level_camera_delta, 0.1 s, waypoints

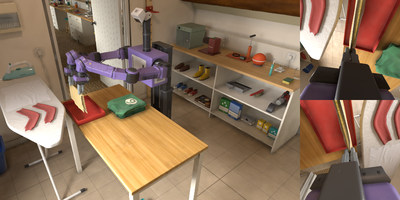R -588 750 1526, -16 98 -12, -78 -20 -59, 7. L -482 749 1387, -16 98 -12, 78 21 59, 8. Base. Camera 1763, 0 50 86, 100 0 0

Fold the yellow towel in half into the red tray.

R501500500500500500498 L502500500500500500499 B500500499
